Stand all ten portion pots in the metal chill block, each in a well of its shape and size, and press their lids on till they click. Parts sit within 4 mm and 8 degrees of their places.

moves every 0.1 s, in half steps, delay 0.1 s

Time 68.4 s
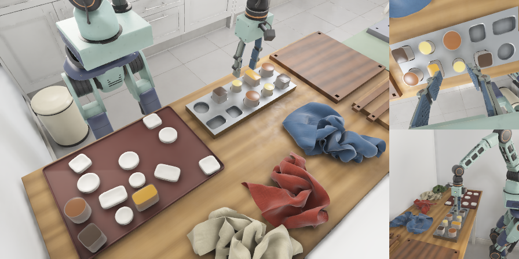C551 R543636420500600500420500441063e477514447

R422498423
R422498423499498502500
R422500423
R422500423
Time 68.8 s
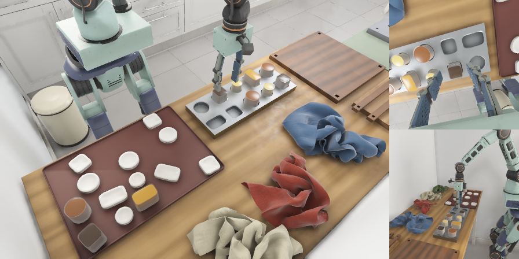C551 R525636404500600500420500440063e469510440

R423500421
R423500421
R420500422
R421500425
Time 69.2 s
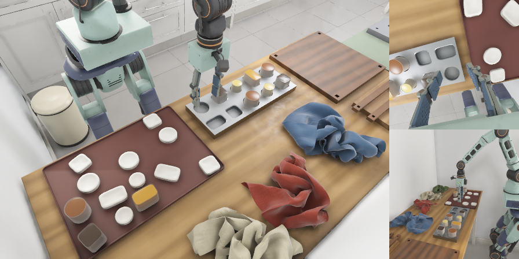C551 R508636387500600500420500440063e462507433

R422500423
R423500421
R423500421
R420500422e487506467
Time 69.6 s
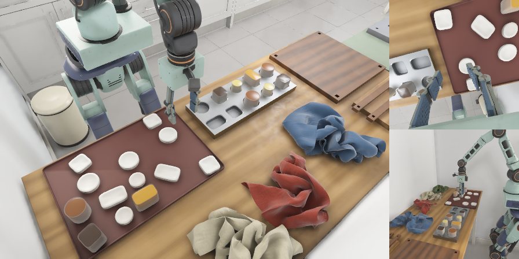C551 R491636370500600500420500440063e457507426

R420500422
R424500424499498502500
R422500423
R420502422
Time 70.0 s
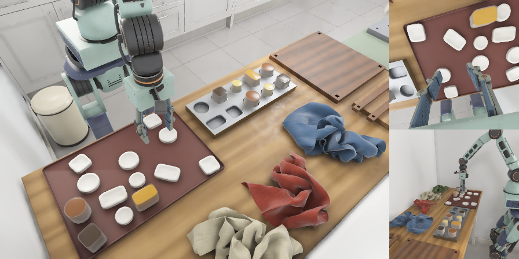C551 R474636353499600500421500439063e454510417

R424500424
R423500421
R422500423
R422502423
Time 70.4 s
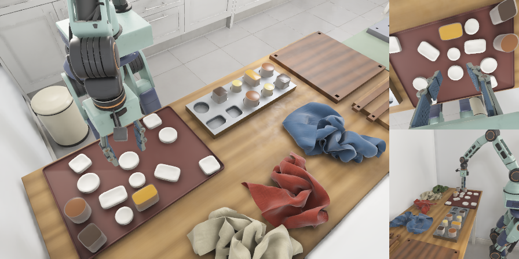C551 R457636336499600500421500439063e449514406

R422504423
R424508424
R422512423
R429524431
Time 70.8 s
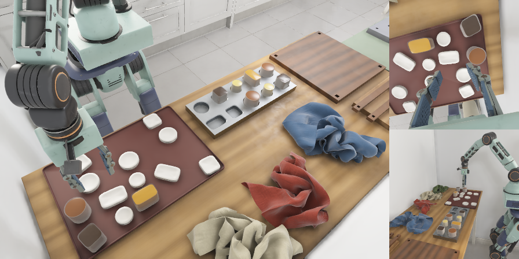C551 R439637319499600501421500439063e443522393

R444540446
R462542463497498501500e491538464
R484530483
R499516497
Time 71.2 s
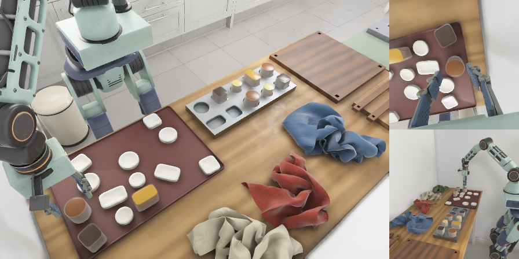C551 R431645310499600501421500438063e440530385

hold
hold
R500500500
hold
hold
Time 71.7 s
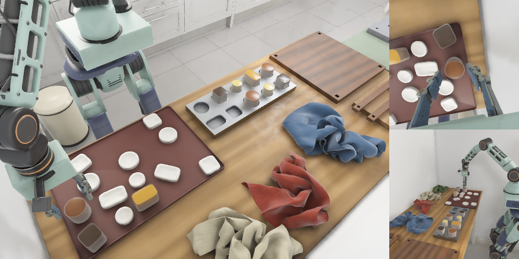C551 R431646310499600500421499438063e440530385

R497506501
R497514501
R497524501
R498530499
R500528500
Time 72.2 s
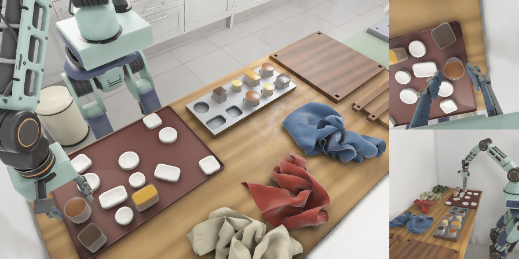C551 R430651310499600500421499438063e440532383

R500522500500502500500
hold
R500504500
hold
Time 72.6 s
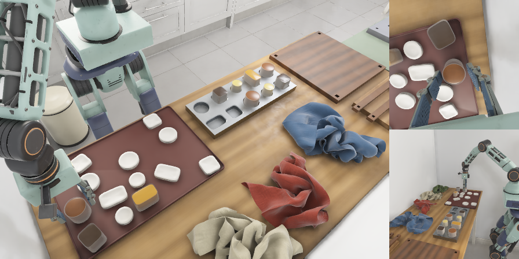C551 R430654310499600500421499439063e440534382

hold
R500500500500500500460
R500500500500500500460
R500500500500500500460
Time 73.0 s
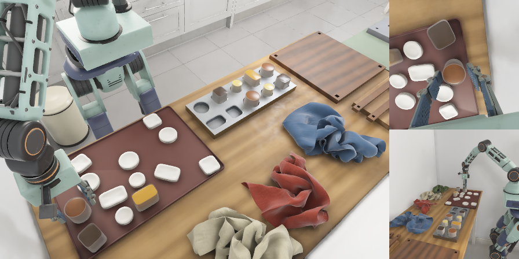C551 R430654310499600500421499439057e440534382

R500500500500500500460
R500500500500500500490
R500500500500500500490
R500496500500500500490
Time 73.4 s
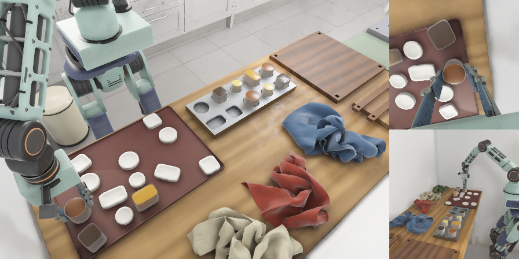C551 R431654311499600500421499439051e440534382

R503474504
R508450511
R531442536
R556452562
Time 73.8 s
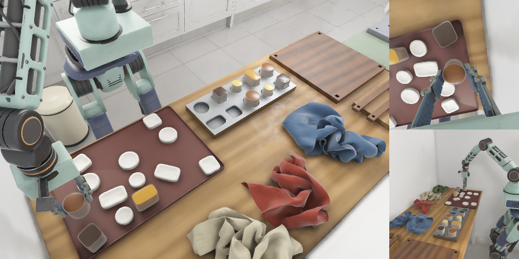C551 R435644316499600499421499439051e441527388

R571470578
R574482584
R573492583
R574496584
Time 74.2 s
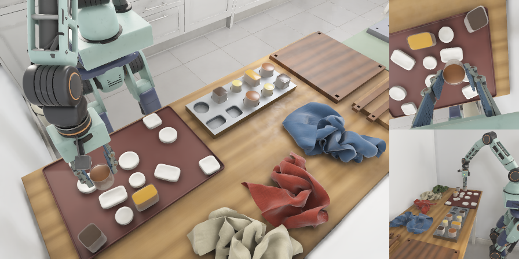C551 R451641334499600499421499439051e447517401

R576498585
R576498585
R574500584
R574500584
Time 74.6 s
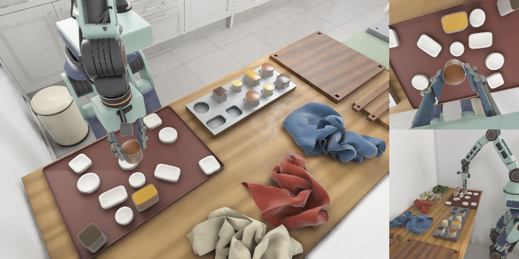C551 R466641350499600499421499439051e452511414

R574498584e523484552
R575498587
R575500587
R574500584
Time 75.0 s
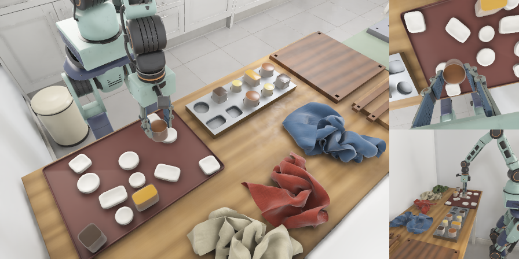C551 R482641369499600499421498439051e457508425

R574500584
R576500585
R573502586
R573506583
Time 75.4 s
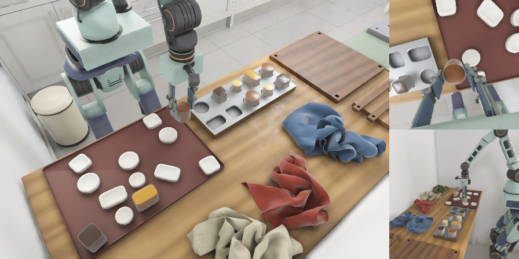C551 R501641390499600499421498439051e461507434

R569512577
R557518564
R532520538
R510518512
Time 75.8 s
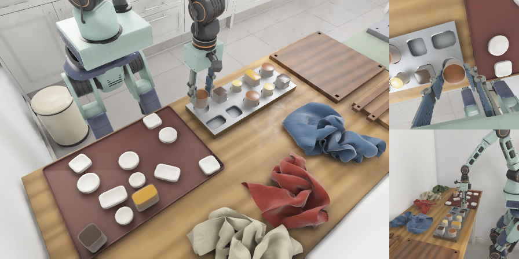C551 R511645401498600499421498439051e467509438

R500510500
hold
R500500500
hold
hold
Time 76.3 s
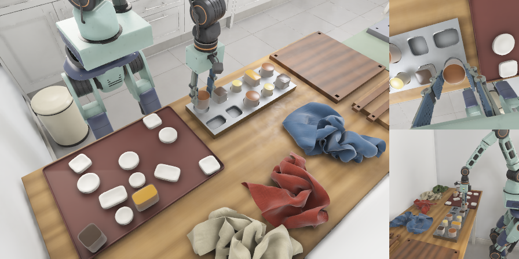C551 R511646401499600499421499439051e467509438

R500508500
R499516502500498500500
R499520502
R500522500
